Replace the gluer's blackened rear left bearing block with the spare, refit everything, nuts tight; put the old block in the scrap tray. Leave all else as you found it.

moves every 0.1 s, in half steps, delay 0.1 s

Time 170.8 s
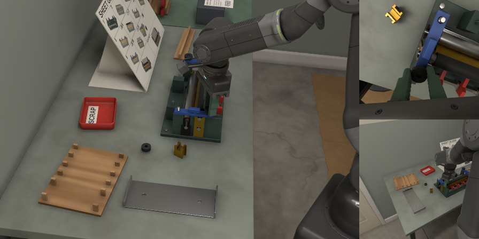C538 R533697513500600500446500584024e589581467

R503500500500378500500
R503500500500378500500
R503500500500378500500
R503500500500378500500
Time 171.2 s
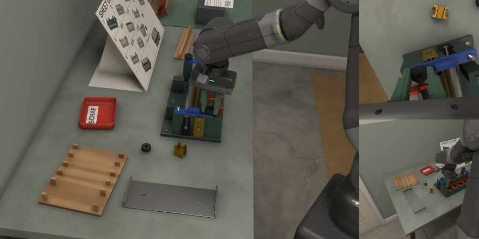C538 R533697513500600500401500510024e589581467

R503500500500378500500
R503500500500378500500
R503500500500386500510
R503500500500428500505
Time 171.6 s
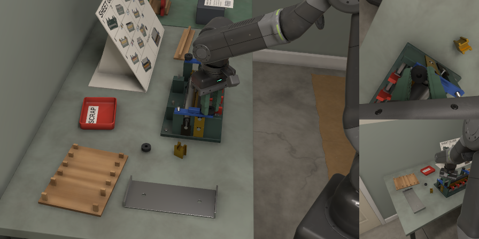C538 R533697513500600500433500425024e589581467

R503500500500472500500
hold
hold
hold
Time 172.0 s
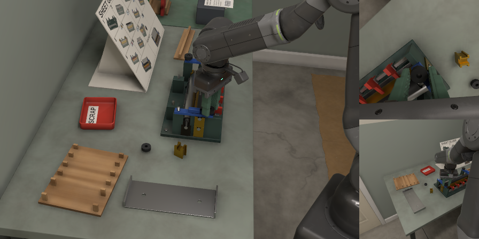C538 R533698513500600500437500422029e589581467

R503498500500508500500
R503498500500550500500
R503498500500596500500
R503498500500618500500
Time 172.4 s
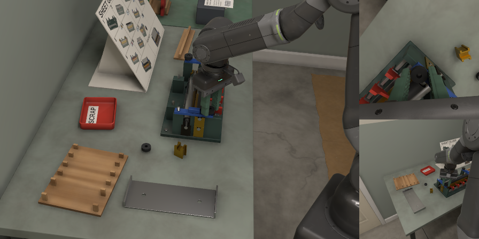C538 R533697513501600500409500458029e589581467

R503500500500622500500
R503500500500622500500
R503500500500622500500
R503498500500622500500
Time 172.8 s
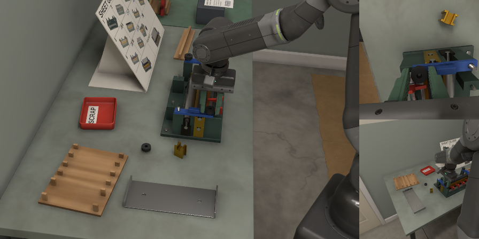C538 R533698513500600499406500535029e589581467

R503498500500622500500
R503498500500622500500
R503500500500622500500
R503500500500622500500
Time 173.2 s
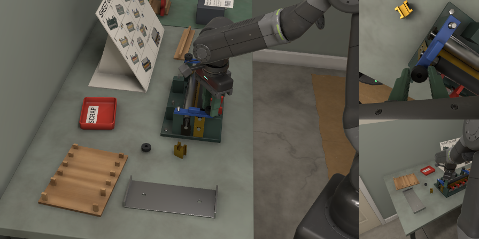C538 R533697513500600500480500598029e589581467

R503500500500622500500
R501498502500622500500
R501498502500622500500
R503498500500622500500
